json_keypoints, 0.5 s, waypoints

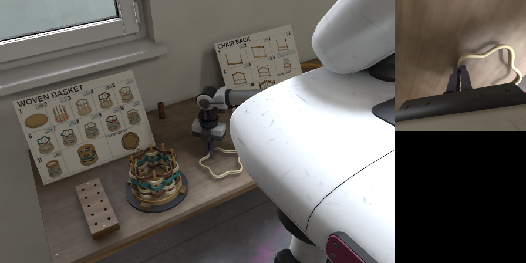R 763 -64 32, 0 0 -100, -76 -65 0, 5. Base. Camera -59 389 813, 72 -36 -59, -47 -88 -5
{"arm": {"points": [763.2, -63.1, 151.9, 772.4, -55.3, 31.9, 753.4, -71.7, 32.0]}, "base": [0.0, 0.0, 0.000]}

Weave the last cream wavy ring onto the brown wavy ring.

{"arm": {"points": [764.8, -45.5, 263.8, 770.4, -38.0, 143.7, 757.3, -53.1, 143.8]}}
